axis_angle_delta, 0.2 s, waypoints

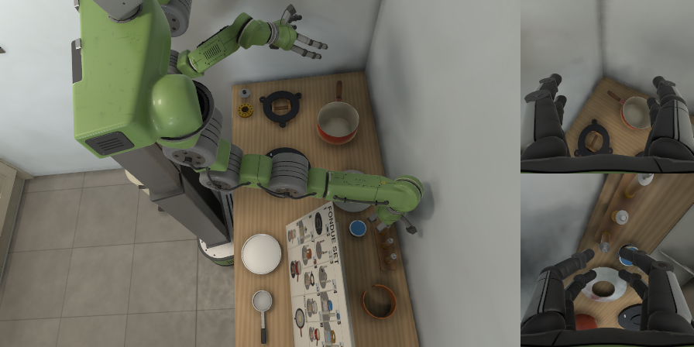R 542 -373 893, 0 0 -100, -95 -32 0, 35, tips 18 -26 147, 18 25 147, -18 25 147, -18 -26 147. L 457 199 1163, 79 21 -58, 26 -96 0, 126, tips 18 74 147, 18 -74 147, -18 -74 147, -18 74 147. Base. Camera 202 -607 2040, -1 40 -91, 96 -24 -11

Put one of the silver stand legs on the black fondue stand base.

right position: 0.2 -0.1 -1.9; rotation: -0.11 -0.40 0.91 0.3; gripper: 3.1; thumb: 0.0 0.3 0.0; index: 0.0 -0.3 0.0; middle: 0.0 -0.3 0.0; ring: 0.0 0.3 0.0
left position: 0.0 0.0 0.0; rotation: -0.66 -0.75 0.10 0.1; index: 0.0 0.0 0.0
